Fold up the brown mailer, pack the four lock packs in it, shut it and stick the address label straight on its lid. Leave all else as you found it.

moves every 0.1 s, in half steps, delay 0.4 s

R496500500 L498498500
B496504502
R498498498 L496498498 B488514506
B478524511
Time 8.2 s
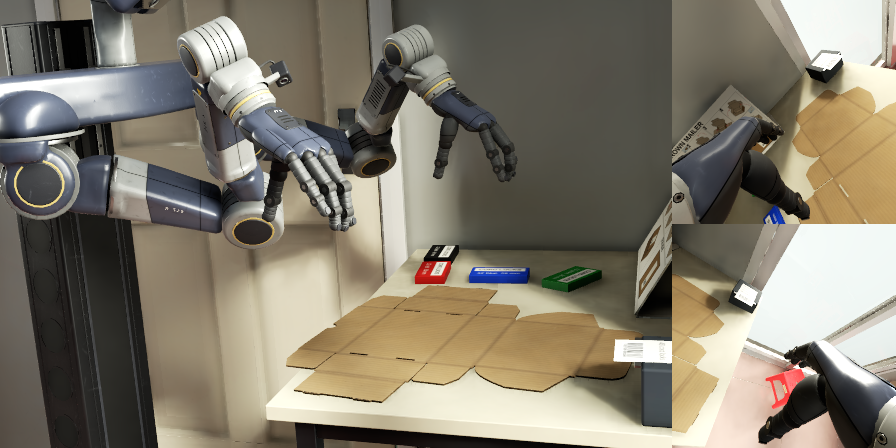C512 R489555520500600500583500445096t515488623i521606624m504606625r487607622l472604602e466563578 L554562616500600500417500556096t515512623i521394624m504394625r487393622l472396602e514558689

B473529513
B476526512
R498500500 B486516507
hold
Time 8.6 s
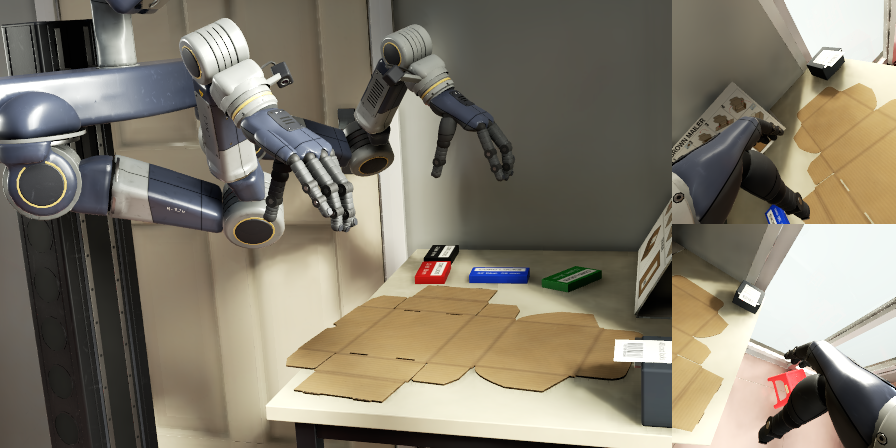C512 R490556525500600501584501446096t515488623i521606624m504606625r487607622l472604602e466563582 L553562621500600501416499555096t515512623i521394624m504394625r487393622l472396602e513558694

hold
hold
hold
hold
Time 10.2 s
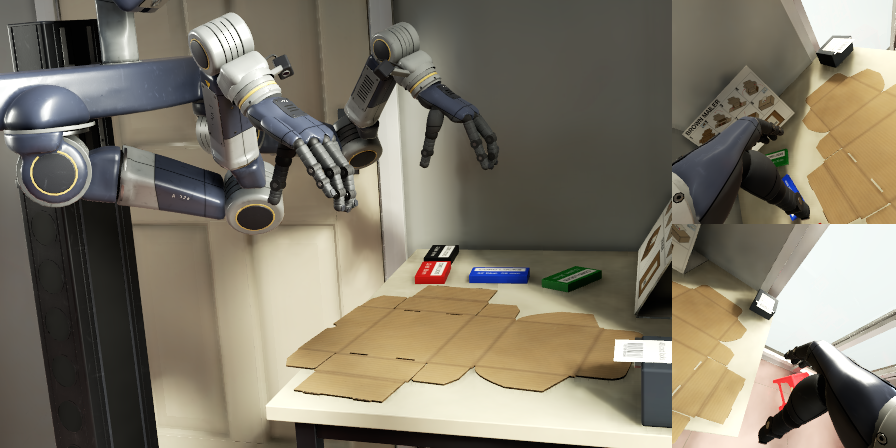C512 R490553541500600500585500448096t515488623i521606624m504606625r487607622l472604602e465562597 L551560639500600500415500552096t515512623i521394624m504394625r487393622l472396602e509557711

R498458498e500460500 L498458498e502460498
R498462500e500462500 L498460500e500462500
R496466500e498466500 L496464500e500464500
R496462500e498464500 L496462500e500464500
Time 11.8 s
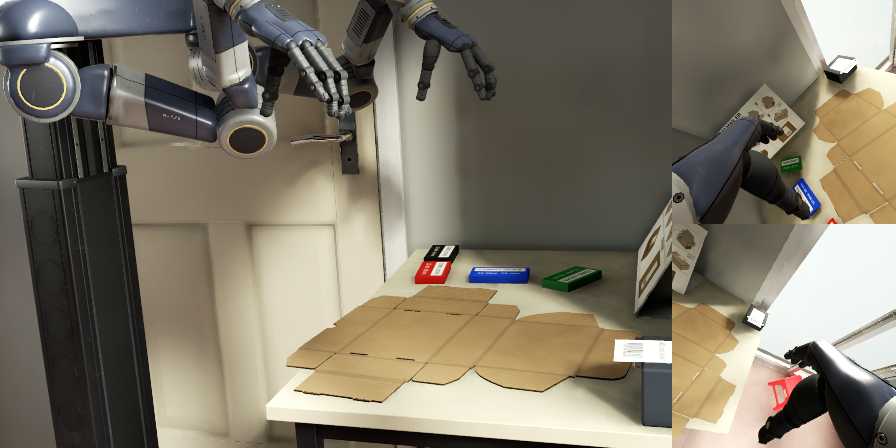C512 R490524541500600500585500448096t515488623i521606624m504606625r487607622l472604602e465532598 L551531639500600500415500552096t515512623i521394624m504394625r487393622l472396602e508527711

R512488493492492496500e501504488
R521482489488488497500e505508476
R531478486482484495500e504512470
R541474486478478493500e502518470
R549472487474474493500e502516462
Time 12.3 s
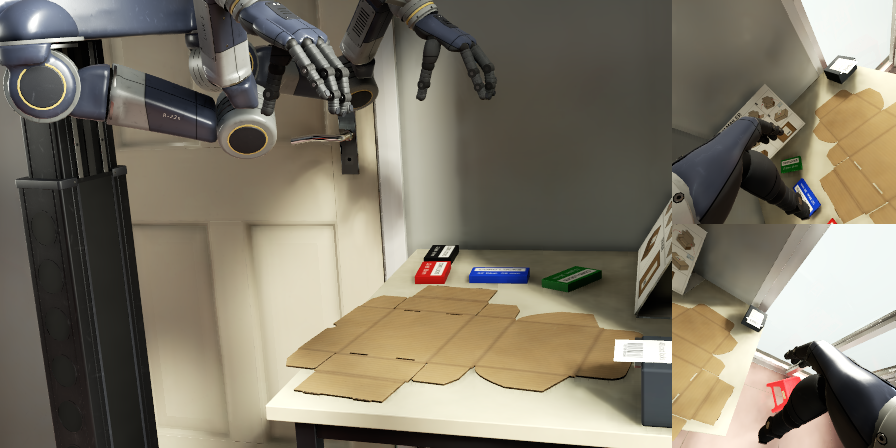C512 R491523540501600498586498449096t515488623i521606624m504606625r487607622l472604602e465532597 L551531639500600500415500552096t515512623i521394624m504394625r487393622l472396602e509527711

R556472491470470494500e502518452
R562476497470464496500e499524448
R568484500470460498500e497524442
R570496506470458500500e493526438
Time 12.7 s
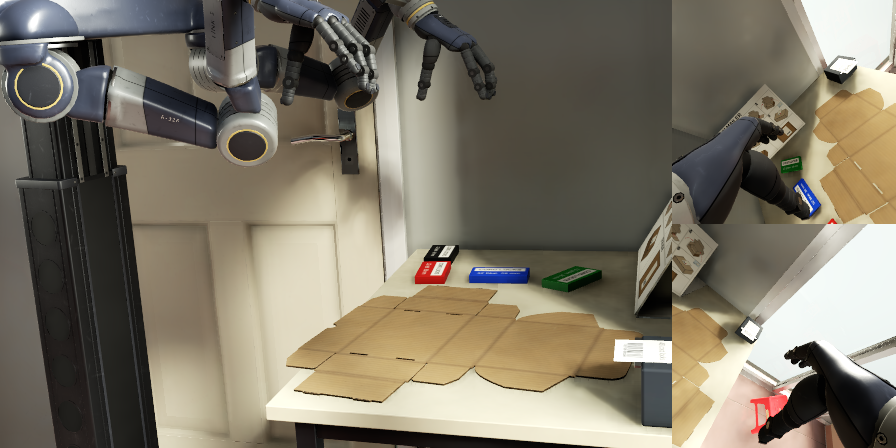C512 R500518537505598483592489463096t515488623i521606624m504606625r487607622l472604602e466534591 L551531639500600500415500552096t515512623i521394624m504394625r487393622l472396602e509527711

R571512512472454501500e487528435
R569530516476452505500e483528433
R565550519482452509500e478528431
R557568519489452511500e474528431
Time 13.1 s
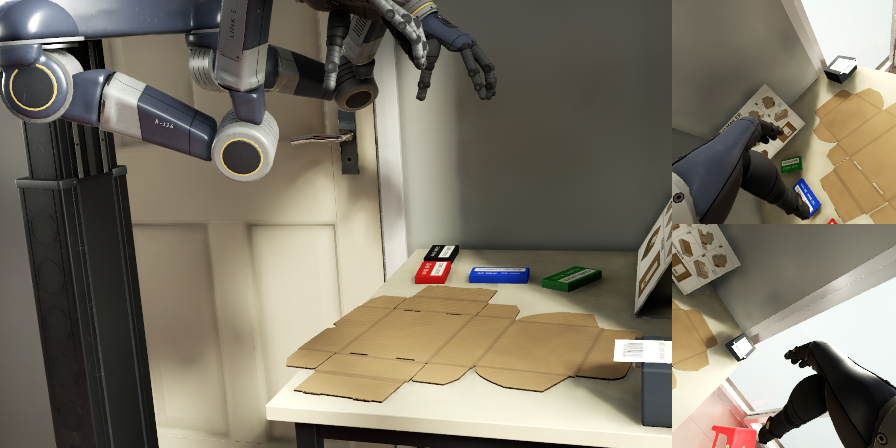C512 R516513536515592463598482494096t515488623i521606624m504606625r487607622l472604602e466539580 L551531639500600500415500552096t515512623i521394624m504394625r487393622l472396602e508527711

R545584518497454514500e471528433
R533598516503458516500e467526436
R521606515509462516500e461526440
R509610512517466515500e459524444
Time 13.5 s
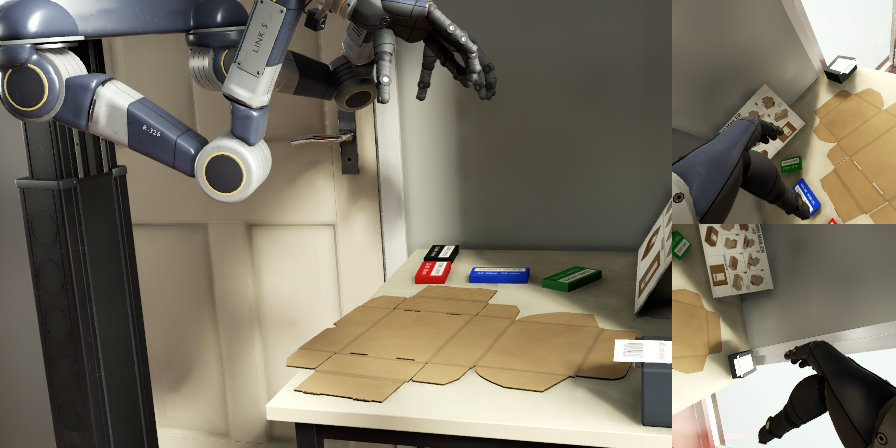C512 R532522540524586455594491532096t515488623i521606624m504606625r487607622l472604602e462544565 L551531639500600500415500552096t515512623i521394624m504394625r487393622l472396602e508527711

R496610506523472517500e459522448
R486606503525478515500e460520454
R480598501527484513500e460518460
R478588499527490513500e460516466
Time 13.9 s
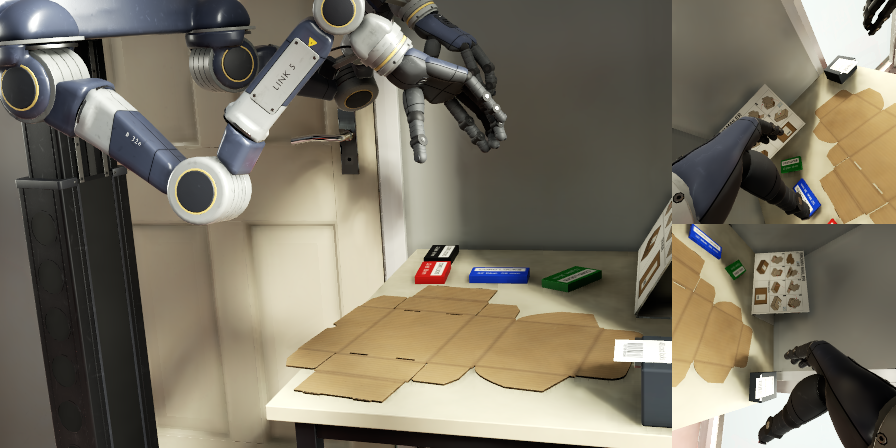C512 R539544544525590465581500559096t515488623i521606624m504606625r487607622l472604602e455550551 L551531639500600500415500552096t515512623i521394624m504394625r487393622l472396602e508527711

R476578495527494511500e466512470
R476566495524496509500e469512476
R476554495520498507500e473510481
R480542495518502505500e477506485
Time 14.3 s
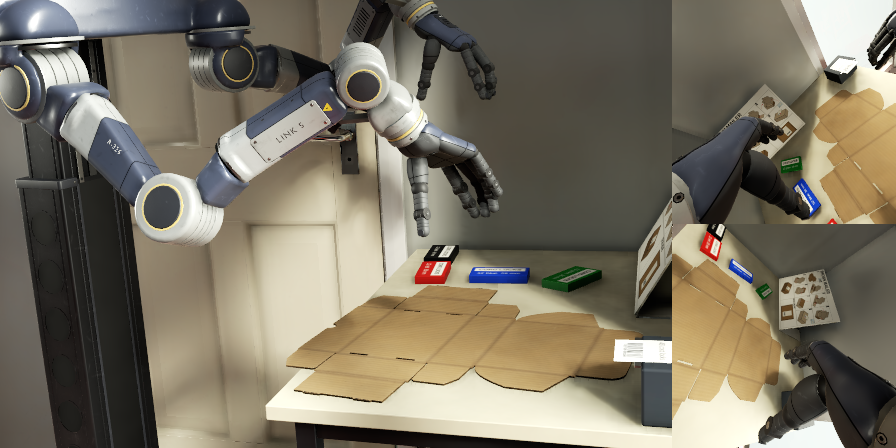C512 R536568545517598486571497571096t515488623i521606624m504606625r487607622l472604602e446555541 L551531639500600500415500552096t515512623i521394624m504394625r487393622l472396602e508527711

R484532495514502503500e483504489
R488520497510502501500e490502493
R492508498
R496502498
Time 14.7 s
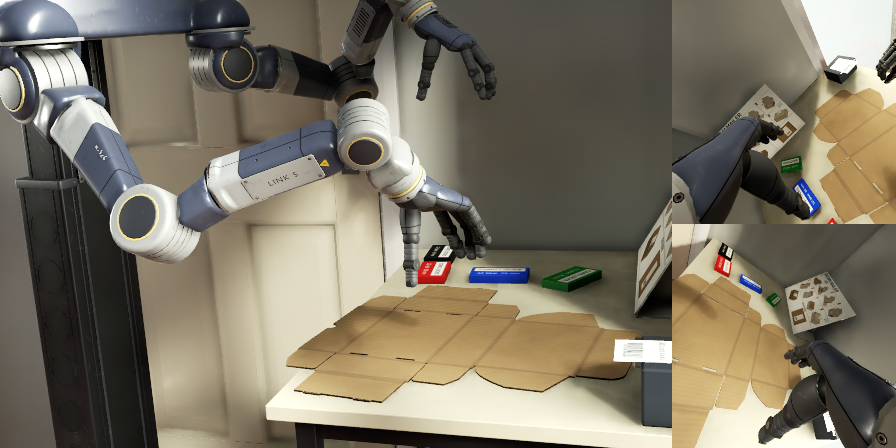C512 R531582545511599504570490571096t515488623i521606624m504606625r487607622l472604602e439558535 L551531639500600500415500552096t515512623i521394624m504394625r487393622l472396602e508527711

hold
hold
hold
hold
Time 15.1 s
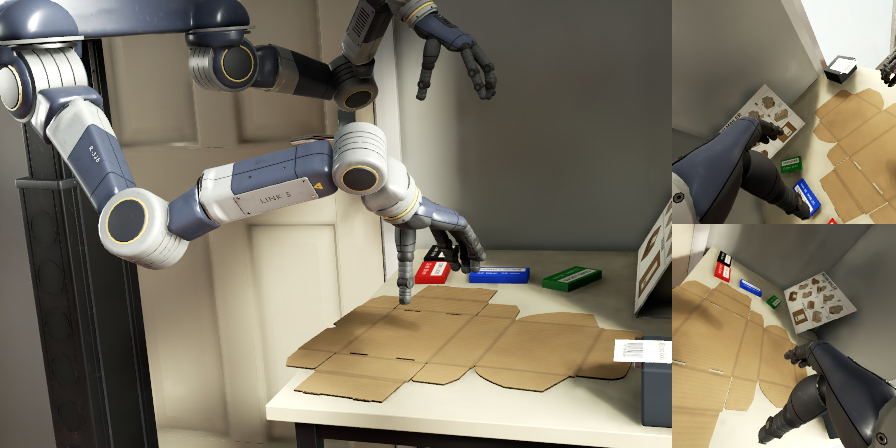C512 R529586545510599510571486569096t515488623i521606624m504606625r487607622l472604602e435559533 L551531639500600500415500552096t515512623i521394624m504394625r487393622l472396602e508527711

R496498500
R494496500
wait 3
Rm500497500
Ri498500500m500480498r500487501l500497502
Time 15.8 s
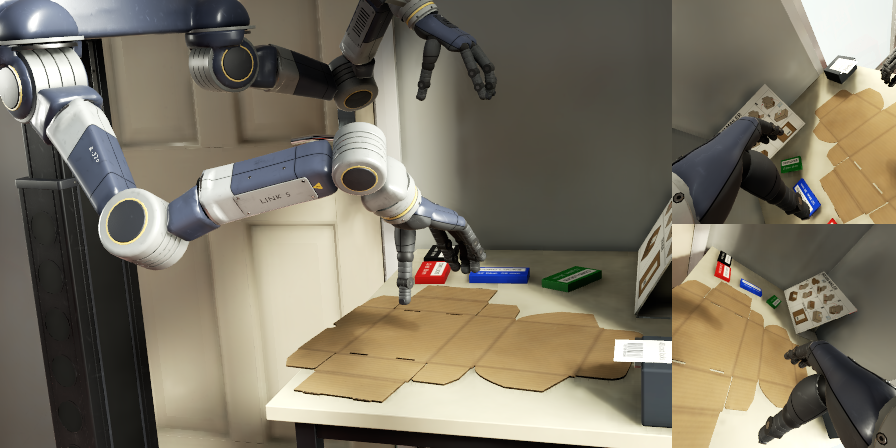C512 R529586545510599510571486569096t515488623i521606624m504606625r487607622l472604602e435559534 L551531639500600500415500552096t515512623i521394624m504394625r487393622l472396602e508527711

Ri496500500m500452483r500460494l502476507
Ri495500500m502443459r502439468l506444494
Ri496500500m502459454r503448451l507438465
Rm502484466r502474452l505460454
Rr501494473l502489463
Rm500500495l500500487
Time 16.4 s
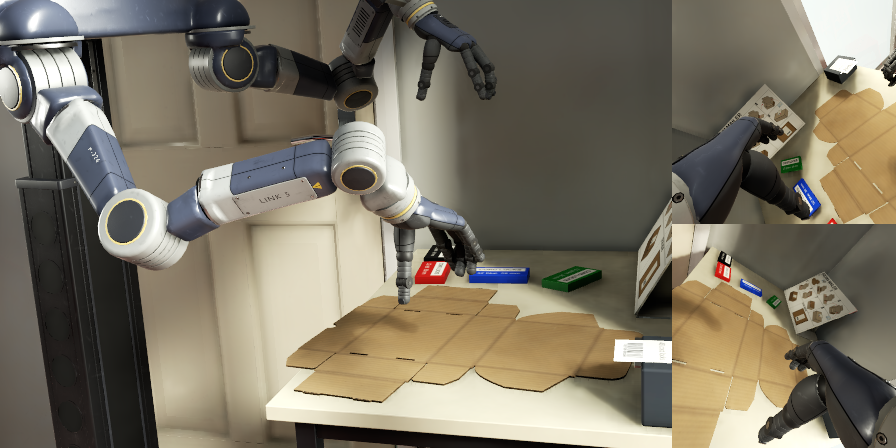C512 R529586545510599510571486569092t515488623i519606624m504584622r487591622l472598605e435559533 L551531639500600500415500552096t515512623i521394624m504394625r487393622l472396602e508527711

R498500500t500501500i500495501r500500497l500501494 Lt500499500i500501500m500502500r500502500l500501501
R496532500t500510501i500485501 L493528482500516500500t500490501i500510501m500510500r500510500l500507504
R496574498t500512502i500484498 L486568461498538502500t500489501i500513501m500512500r500512500l500508504
R496590500t500514499i500486493 L481590449498550504500t500492501i500507501m500512500r500511500l500508504
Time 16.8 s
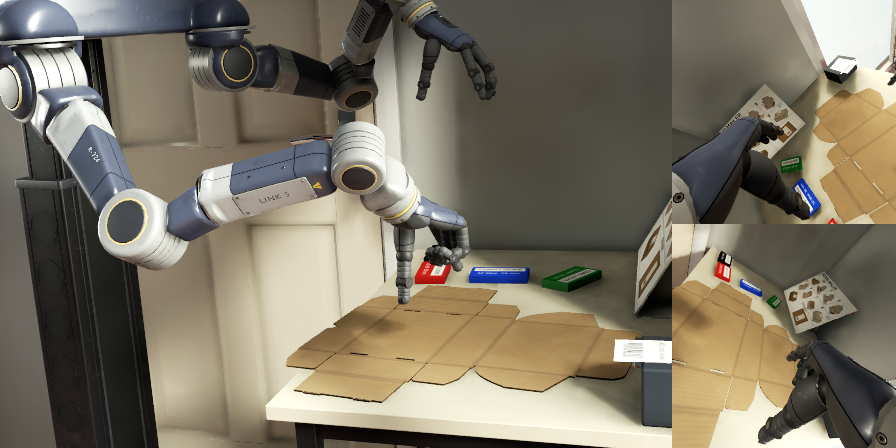C512 R529585545510599510571486569072t515488623i515605624m506544576r490540569l479538565e435559533 L551531639500600500415500552096t515512623i521394624m504394625r487393622l472396602e508527711

R498580502t500512494i500493492 L481594445498552504500t500494500i500505500m500505500r500505500l500503501
R500566504t500511489i500496493 L481594445498552504500t500493501i500503500m500501500r500503500l500503501e489556477
R500558506t500506492i500497493 L481594447498552504500t500499500i500499500m500501500r500501500l500499499e491548474
R500554508t500504493 L481594447498552502500t500499500i500501500l501502501e494544468
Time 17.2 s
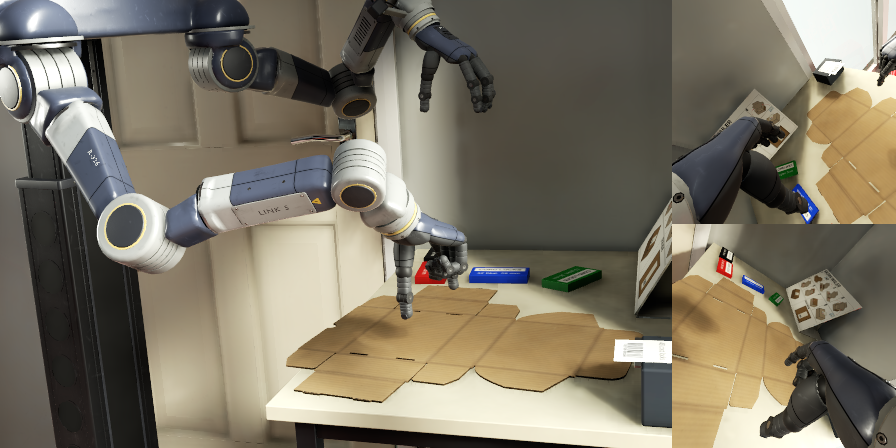C512 R529594545510599510571486569057t515496624i515592625m506544574r490540566l478539560e434561535 L550538634499600500423499564086t515504624i521403625m504402625r488402622l472401605e507533710

R500554508t500505498i500496499 L483594447496552502500l501503501e498540464
R498538506t500501497i500500499 L483594447498552504500i500502500e502532460
R498514502t500500498 L481594447498550504500l500500501e508526454
L481594447498550502500l500500501e511522447
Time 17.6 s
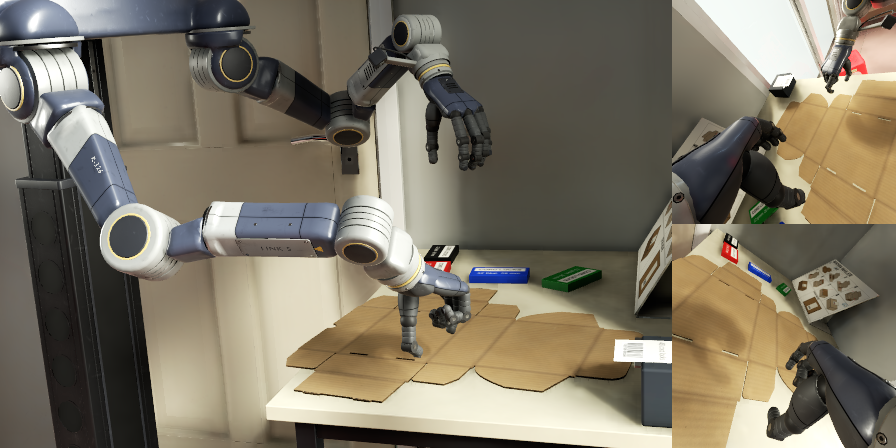C512 R529610546510599510571486569038t515510616i516583615m506544574r490540566l478539559e434564539 L546560622495600500454497589075t515497625i521408626m504407625r488407622l472406607e505546704

L481594447496552502500l500499500e515516441
L484590453496544502500
L488588465498534502500
L493580480500522500500l500499500
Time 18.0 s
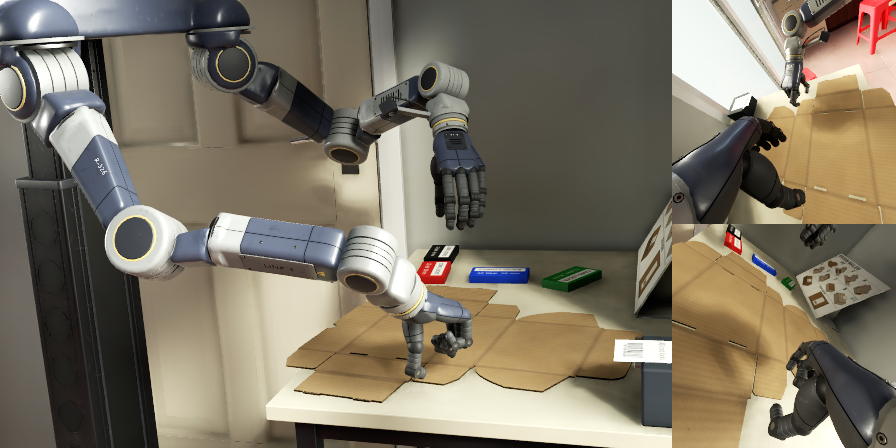C512 R530618547510599510571486569035t515513612i516581612m506544574r490540566l478539559e434565541 L542581610492600501493498600075t515498624i521408626m504408625r488407622l473408608e505553696

L496572492
L498558500
L498544502e494508492
L498536500e498504492
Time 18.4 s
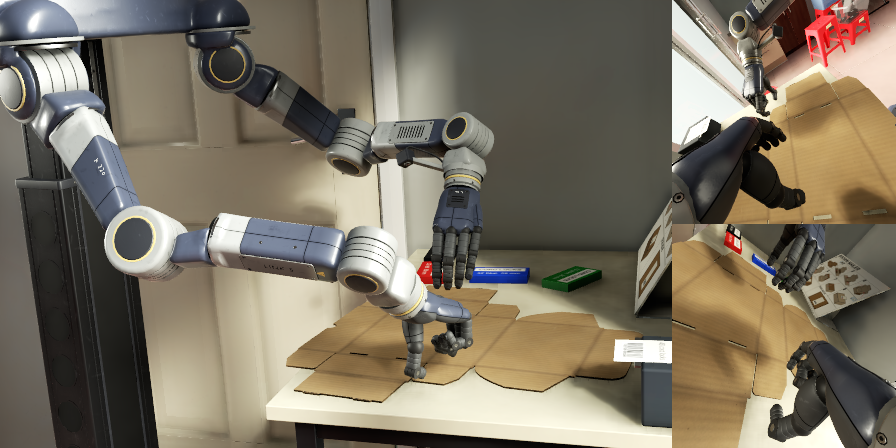C512 R530618547510599510571486569036t515512611i516582612m506544574r490540566l478539559e434565541 L539602600490599503526500596075t515498624i521408626m504408625r488407622l473407608e507557683

L498534498
L498522500
L498510502
hold
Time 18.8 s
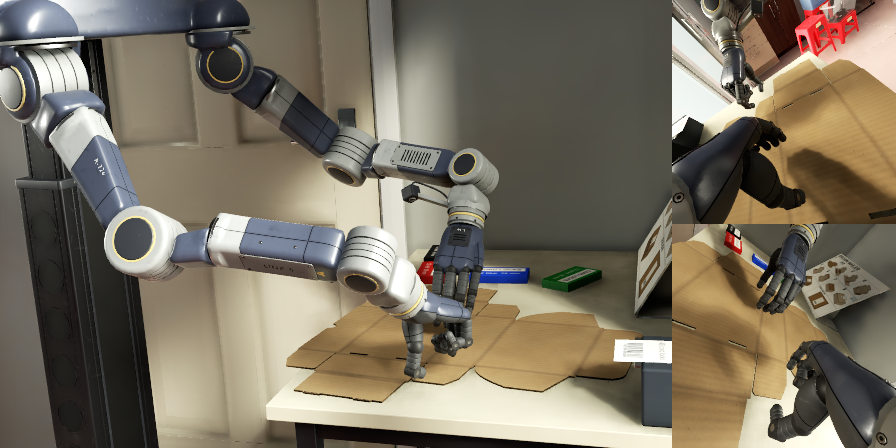C512 R530618547510599510571486569036t515512611i516582612m506544574r490540566l478539559e434565541 L539616599490599503530500595075t515498624i521408626m504408625r488407622l473407608e505560680

Lm499498501
hold
Lm499498502
Lm499497502
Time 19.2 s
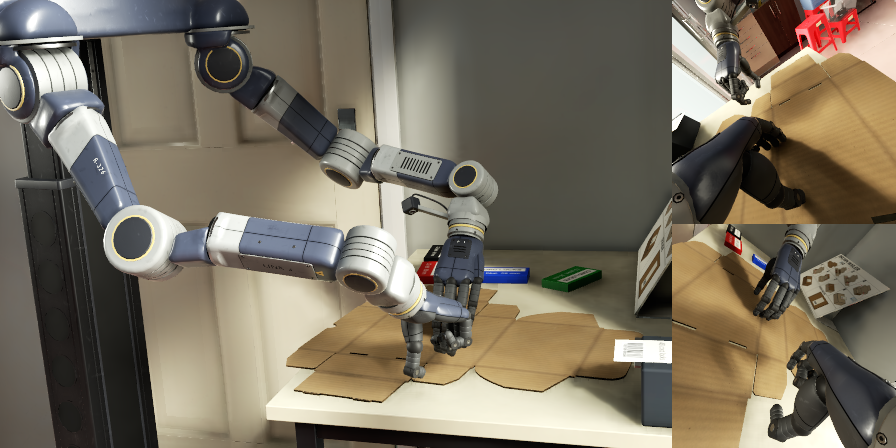C512 R529618547510599510571486569036t515512611i516582612m506544574r490540566l478539559e434565541 L539620599490600502530501595074t515498624i521408626m505409624r488407622l473407608e505562679

R500500500
Lt499500500
hold
Lt499501500m498496502
hold
R500504502 L498512504
R502514504 L498516502m498495502
R502522508 L498520502t500499500
R505522510 Lt501499500
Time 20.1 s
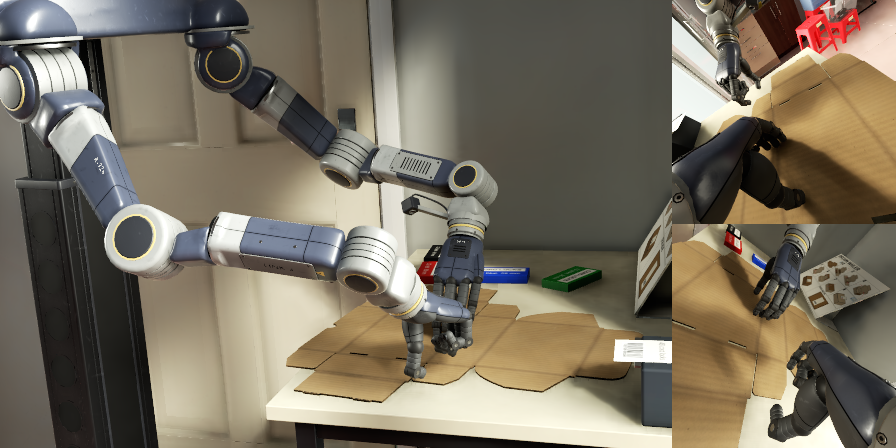C512 R530618547510599510571486569036t515512611i516582612m506544574r490540566l478539559e435565541 L539619599490600501530502595074t515498624i521408626m504410625r488407622l473407608e505562679

R507516512 Lm498494502
R509508514
R507504514 Lt501498500m498493501
R505504512
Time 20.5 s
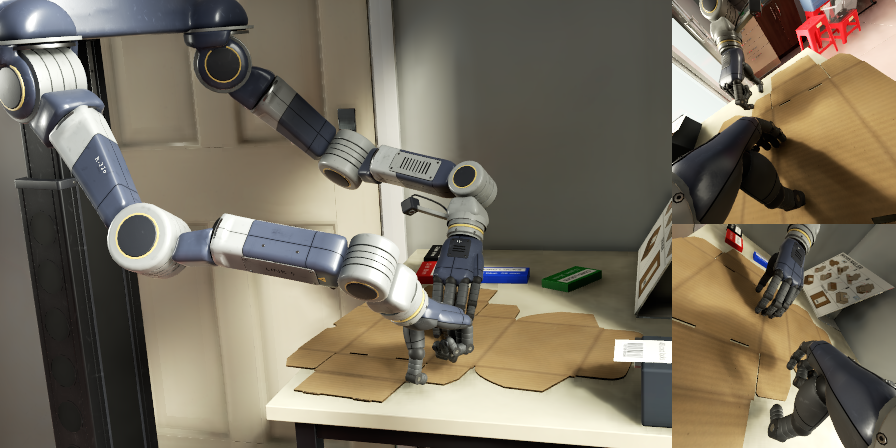C512 R530621548510599510571486569036t515512611i516582612m506544574r490540566l478539559e436565542 L539620599491600501530502595075t514499624i521408626m504410625r488407622l473407608e504562679

R503502510502498500500
R503494510506498496500t500501500 Lm498493502
R502486508511500489500 L500520502t501497501m498492502
R500478508517500483500t501503499
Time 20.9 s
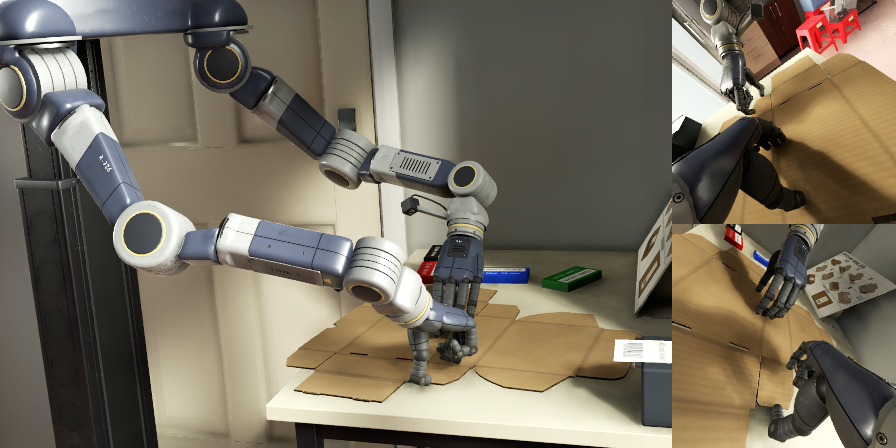C512 R532622550510599509571486569036t515512611i516582612m506544574r490540566l478539559e437564543 L539620599491600501530502595075t515499624i521408626m504410625r488407622l473407608e504562679

R502470508521500479500t502504498 Lm498491502
R503470510523500479500t502505498
R505470514521500481500t502506498 Lt501496500m498490502
R507470522517500485500t502507498 Lm497490502
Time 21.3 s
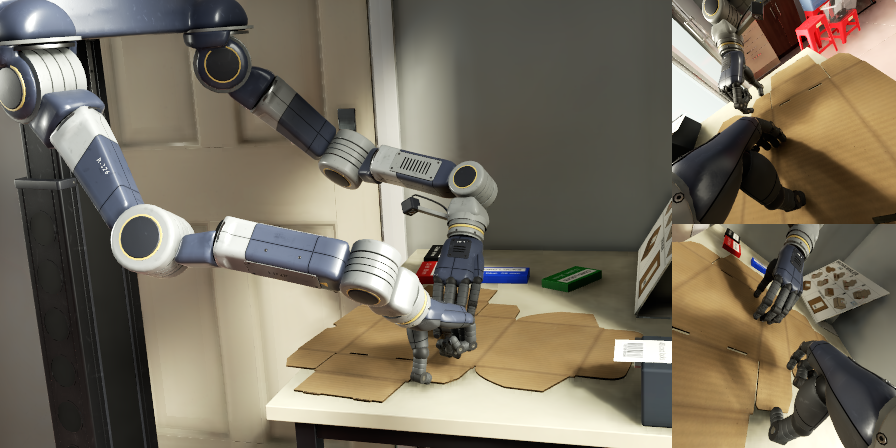C512 R532620551515598514569479569039t514509612i516582612m506544574r490540566l478539559e436565543 L539620599491600501530502595076t515500624i521408626m504410625r488407622l473407608e505562679

R512470529511500489500t503507498 Lt500495500m497489502
R516472531506502494500t501502499
R518474531502506498500t500498501
R520480535502508500500t499497501e498506506
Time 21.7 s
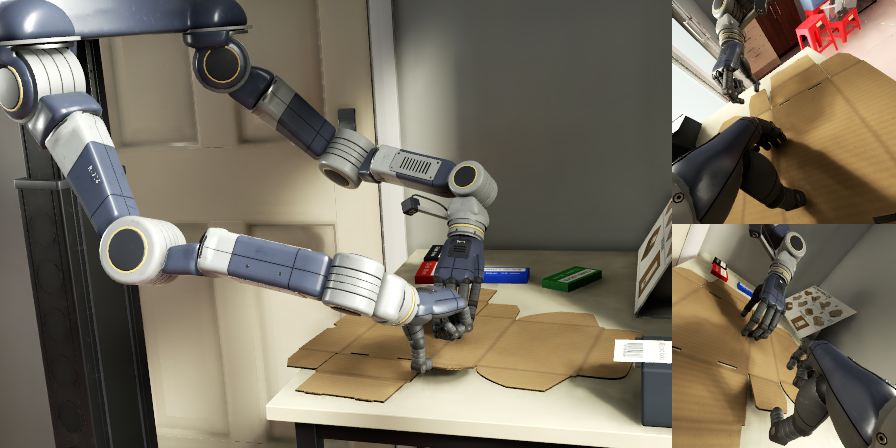C512 R533613552529591528565459564038t513510611i516582612m506544574r490540566l478539559e433568544 L539620599491600501530502595076t515500624i521408626m504410625r488407622l473407608e505562679

R522484539502508500500
R526494543500508500500
R528506547500510500500
R526518545500510500500 Lt500497501
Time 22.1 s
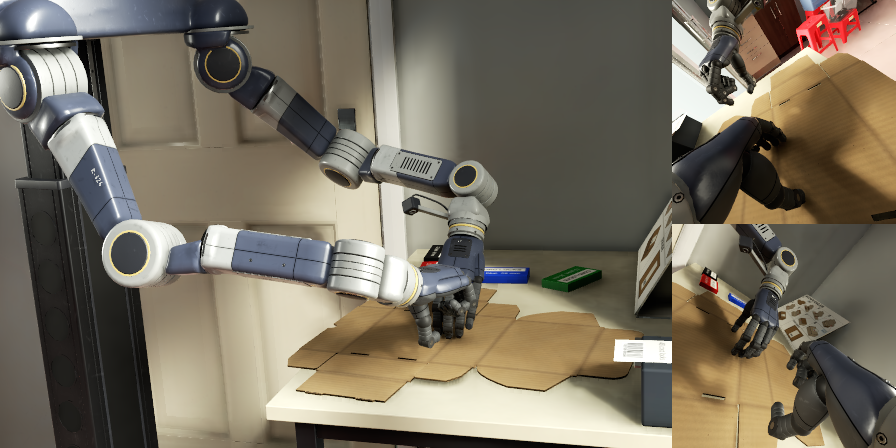C512 R537607560533589531565455561034t515514610i516582612m506544574r490540566l478539559e432570547 L539620599491600501530502595075t515498624i521408626m504407625r488407622l473407608e505562679

R522524537500508500500
R517530527502508498500 Lm498492502
R511530519504508494500
R507526512504506494500 Lt500498500m498493502
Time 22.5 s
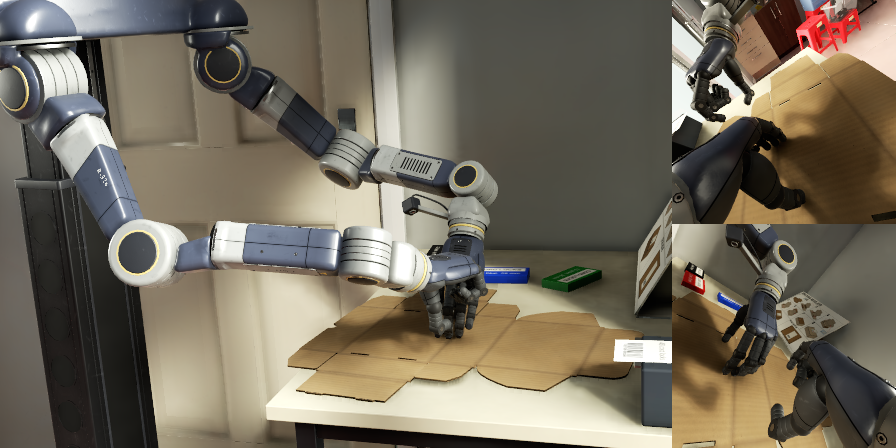C512 R542607570535589529569455556035t515513611i516582612m506544574r490540566l478539559e433571550 L539620599491600501530502595075t515498624i521408626m504407625r488407622l473407608e505562679

R504522508502504496500 Lt500494500i500502500m500500501
R502522504502504496500 Lt500488500i500506500m500503500
R502518502 Lt500483500i500508500m500505500
Lt500485500m500504500
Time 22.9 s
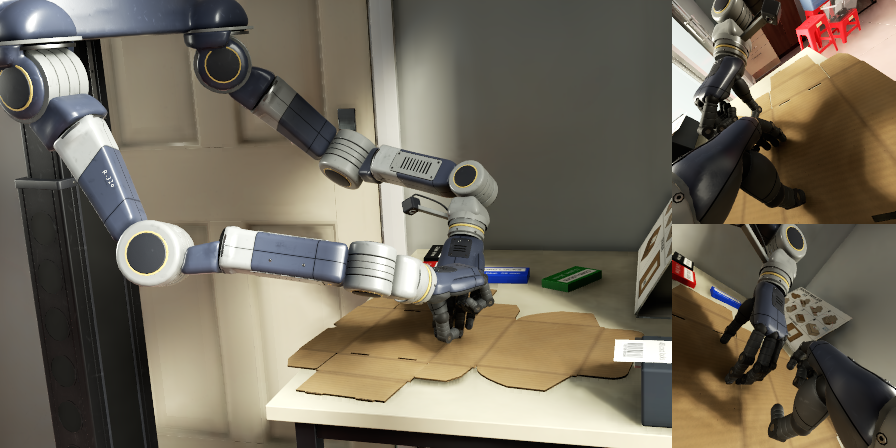C512 R546613576539588528571452552035t515513611i516582612m506544574r490540566l478539559e434572554 L539619599491600501530502595075t515498625i521408626m504408625r488407622l473408608e505562679

Lt500489500i500501500m499503500
Lt500494500i500497500m499502501
Lt500496500i500495500m499501501
R498492496 Lt500498501
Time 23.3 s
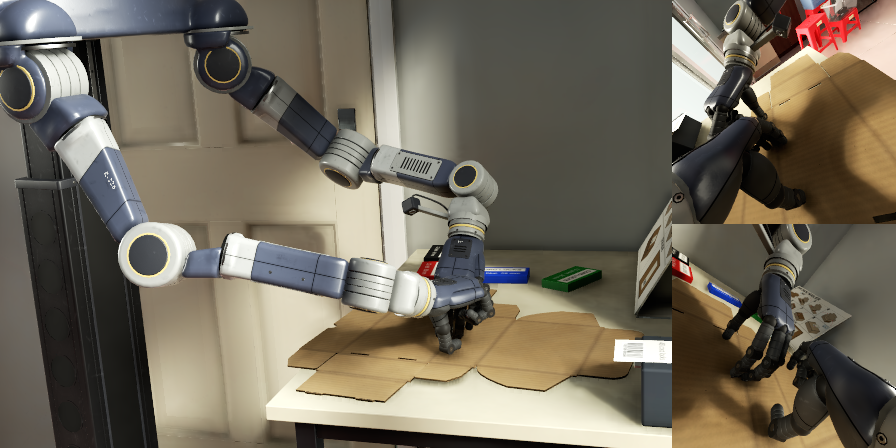C512 R547617577541587528571450549035t515513611i516582612m506544574r490540566l478539559e434573556 L539620599491600502530501595071t516497624i521415626m505409624r488407622l473408608e505562679

R493466488498498504500 Li500497500
R484450471492494508500 Lt500499501
R471464441487490517500 Lt500499500m499499501
R458486420481486525500 Li500499500
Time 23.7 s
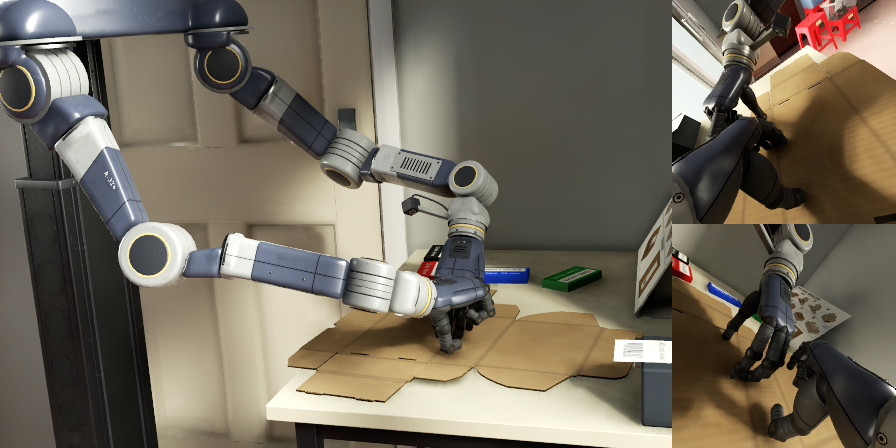C512 R547617577541587528571450549035t515513611i516582612m506544574r490540566l478539559e434573557 L539620599491600502530501595071t516497624i521412626m505409624r488407622l473407608e505562678

R453494410479484527500e507468444
R455498412479484525500e511464447 Lt500499500
R462510426481486523500
R471524447487490517500
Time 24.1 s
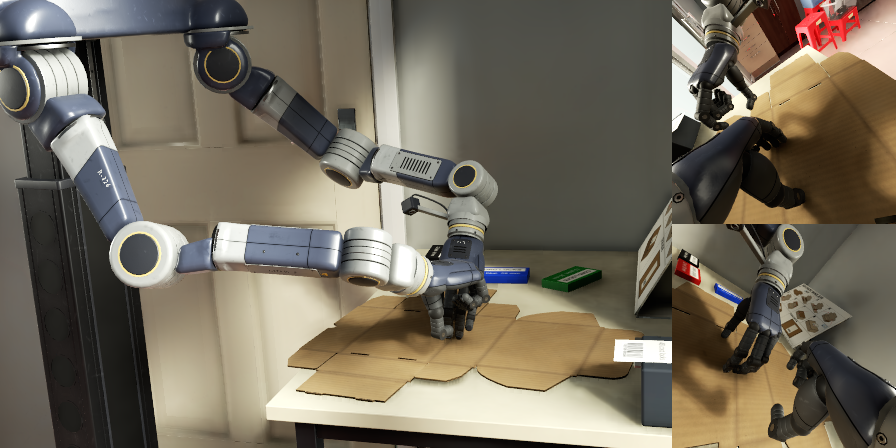C512 R541609567531592523572461557035t515513611i516582612m506544574r490540566l478539559e433572551 L539620598491600502530500595072t515497625i521410626m504410624r488407622l473407608e505562678

R485544473493494510500 Lt500499500
R493552490 Li500499500
R500530500
R500508502
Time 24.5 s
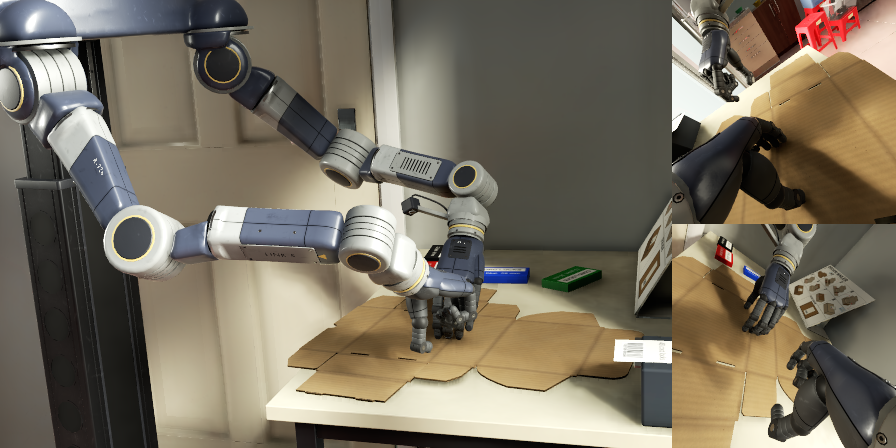C512 R532611549513598512571482569035t515513611i516582612m506544574r490540566l478539559e435565541 L539620598491600502530500595073t515498624i521410626m504410624r488407622l473407608e505562678

hold
hold
R502510504
R506520508
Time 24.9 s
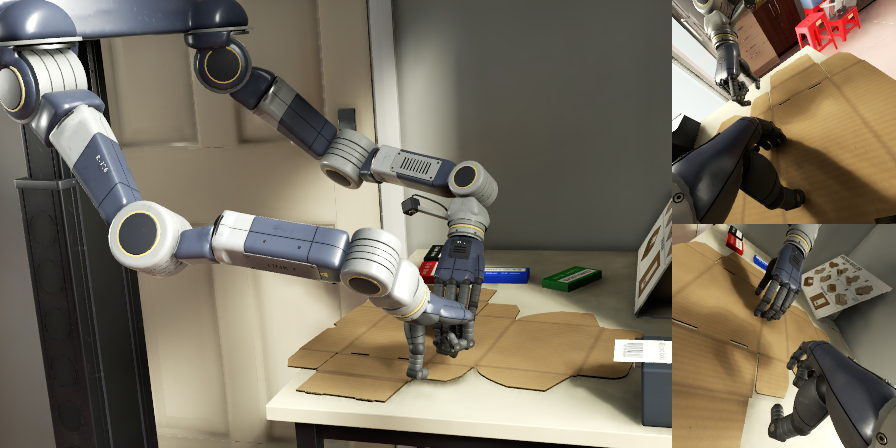C512 R530619547510599510570486570035t515513611i516582612m506544574r490540566l478539559e436564541 L539620598491600502530500595073t515498624i521409626m504410624r488407622l473407608e505562678

R507520512
R507516514
R507510514
R507502514
R507502516
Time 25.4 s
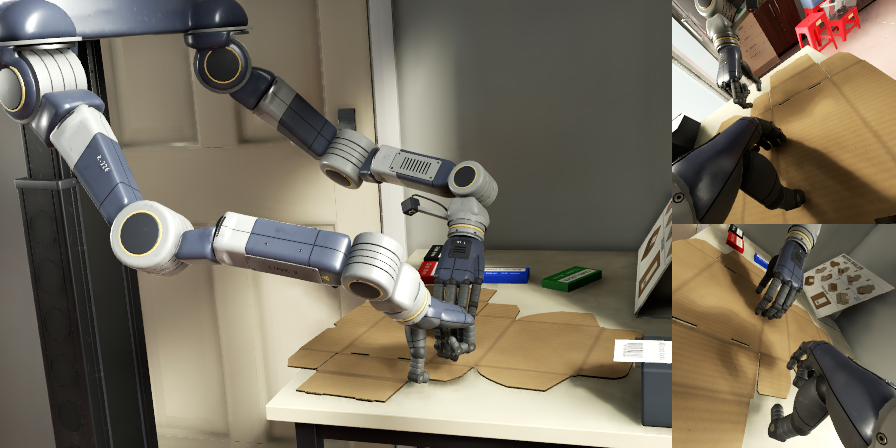C512 R531621547510599510570486570035t515513611i516582612m506544574r490540566l478539559e437564542 L539620598491600502530500595074t515498624i521409626m504410624r488407622l473408608e505562678

R507500516
R505496514504500496500
R503488512509500489500t502502500
R503478510517500485500
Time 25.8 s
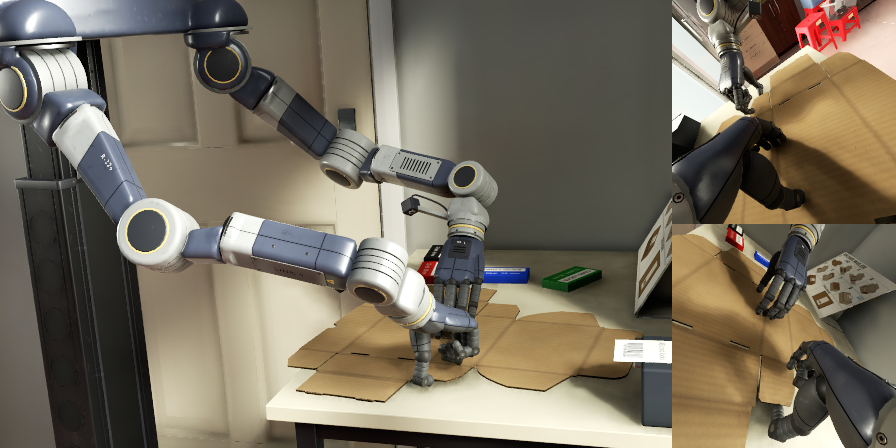C512 R532623550510599510570486570035t515512610i516582612m506544574r490540566l478539559e439564543 L539620598491600502530500595074t515498624i521409626m504410624r488407622l473408608e505562678

R503472510521500481500t503504499
R503472512523500479500t503505499
R503472514521500479500
R505472518517498483500t504505499
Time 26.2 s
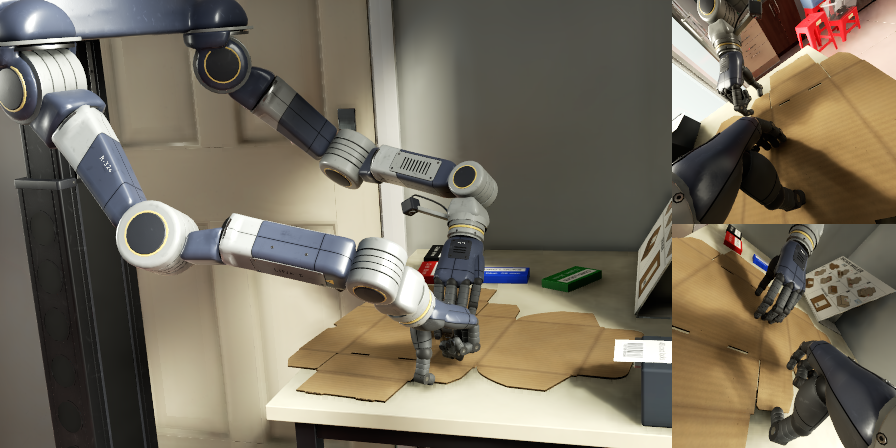C512 R533621552513598512569482570038t513509612i516582612m506544574r490540566l478539559e438565544 L539620598491600502530500595074t515499624i521409626m504411623r488407622l473407608e505562678

R507470524513500489500t504505498
R514472533t504505498
R516476541504504498500
R520484547502506500500
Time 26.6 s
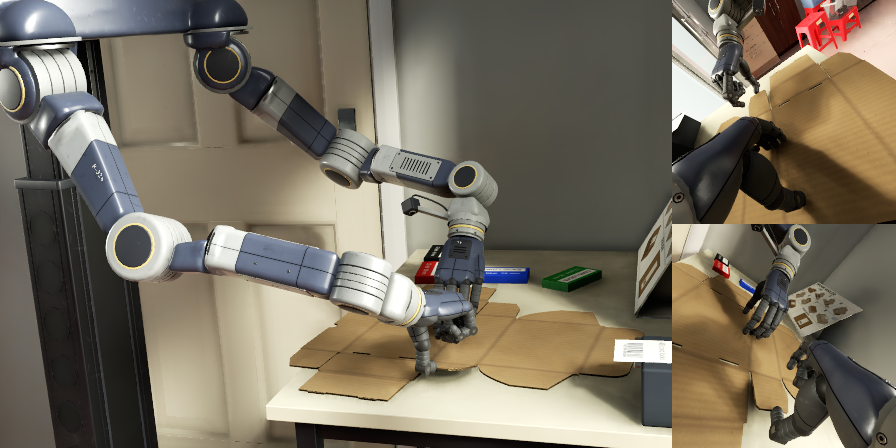C512 R534615553527592527565462566037t514510612i516582612m506544574r490540566l478539559e434568544 L539620598491600502530500596075t515500624i521409626m504412623r488407622l473408608e505562679

R524488545502508500500t502501501
R524490547500510498500e503504512
R524500549500510498500t500500501e503504514
R526514547500508500500t499499501
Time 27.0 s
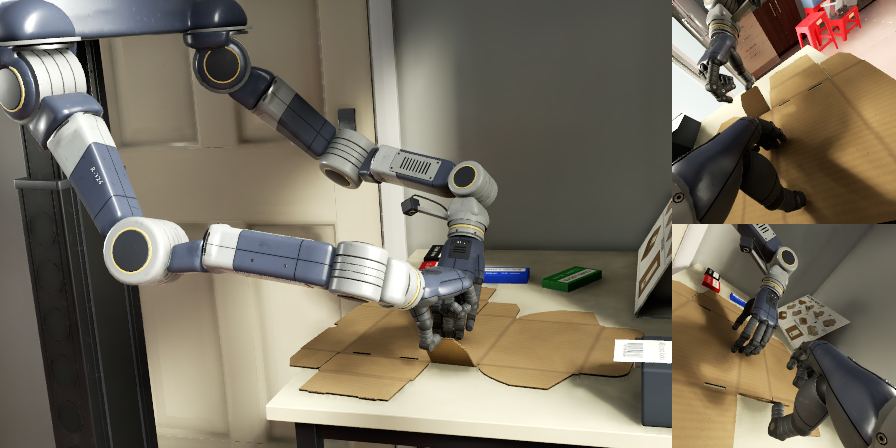C512 R536608558532589531564455563033t516515609i516582612m506544574r490540566l478539559e433569546 L539620598491600502530501596075t515500624i521409626m504412623r488407622l473408608e505562679

R524524541500508500500
R520528531502508498500t498499501
R513530521504508496500t498499501
R507528514504506494500t498499501
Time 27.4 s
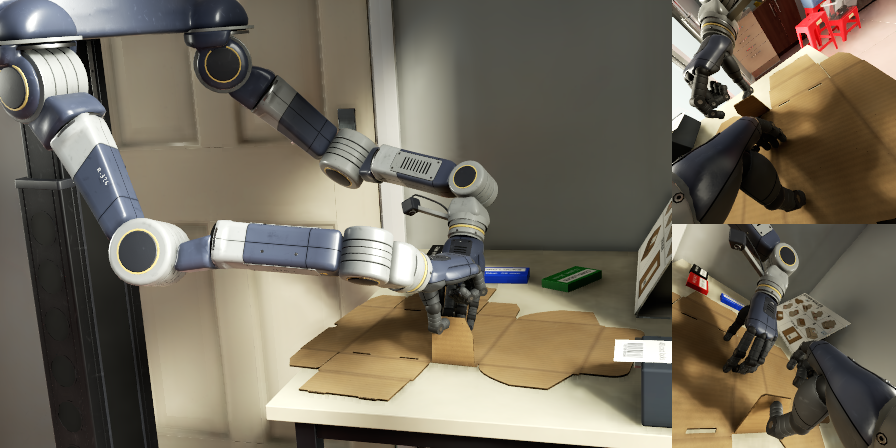C512 R542606568534589529568455558033t518515610i516582612m506544574r490540566l478539559e434570550 L539620599491600502530500596074t515499624i521409626m504411623r488407622l473408608e505561678

R505524510504506494500
R502520506t499499500
R500518504502504498500
R500512502
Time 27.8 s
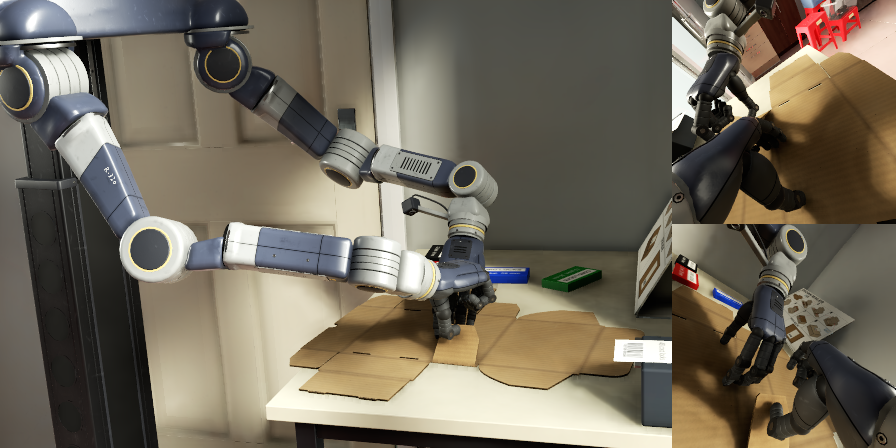C512 R546612576537589528570453554034t516514611i516582612m506544574r490540566l478539559e436571554 L539620599491600502530500596075t515499624i521409626m504411623r488407622l473408608e505561678

Rt500499500
hold
Rt500498500
R498496498
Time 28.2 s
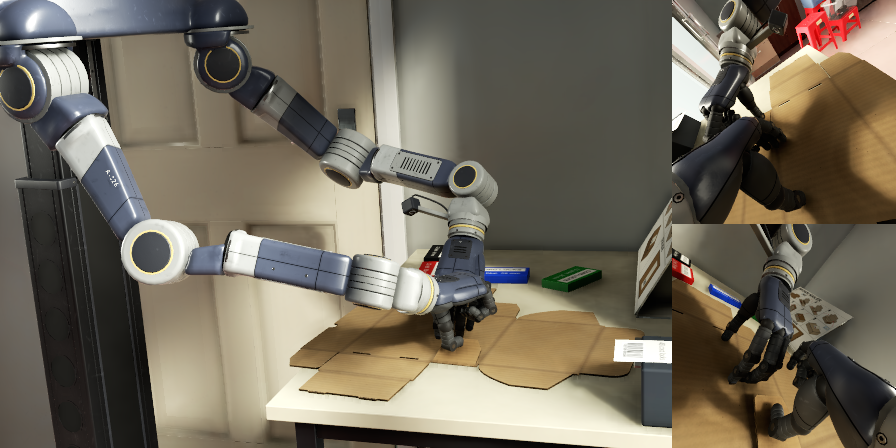C512 R547617577540587529571450550035t515513612i516582612m506544574r490540566l478539559e435572557 L539620599491600502530500596075t515500624i521409626m504411623r488407622l473408608e505561678

R493470488496496504500
R483442479492494508500
R468432468493504512500
R452436466493514514500t501501500
R435450483493520514500
